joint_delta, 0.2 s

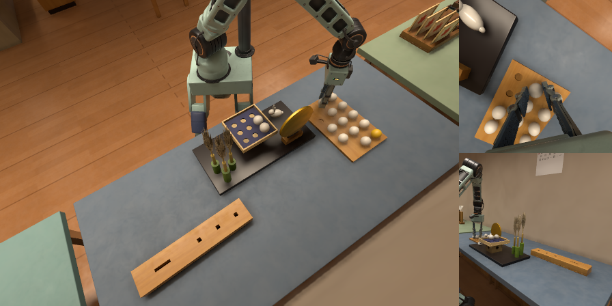R joints -42 33 40 107 -27 50 16, 169 451 54, 0 0 -100, -98 19 0, 35. Torso joints 276. Base. Camera 792 139 772, -47 -8 -88, -2 100 -8

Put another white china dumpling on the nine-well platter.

R555451524525533516454495 B500500500
